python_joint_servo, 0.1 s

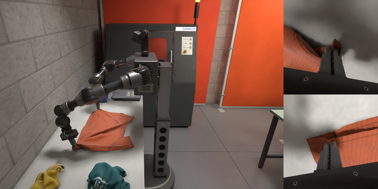R joints 75 25 -107 86 -67 -11 69, 510 -205 59, -1 0 -100, -99 15 1, 2. L joints 76 20 -125 36 -69 28 21, 562 386 50, -27 0 -96, 96 0 -27, 3. Torso joints 856. Base. Camera 89 1522 934, -1 -92 -39, -100 1 1
right.servo_j([1.310, 0.428, -1.862, 1.494, -1.164, -0.197, 1.211])
right.gripper.move(0.002)
left.servo_j([1.327, 0.347, -2.184, 0.621, -1.210, 0.494, 0.361])
left.gripper.move(0.003)
torso.move(0.856)
base.move(0.000, 0.000, 0.000)

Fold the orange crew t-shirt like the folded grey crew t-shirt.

right.servo_j([1.340, 0.414, -1.857, 1.428, -1.186, -0.123, 1.141])
right.gripper.move(0.004)
left.servo_j([1.394, 0.453, -2.068, 0.834, -1.253, 0.357, 0.425])
left.gripper.move(0.000)
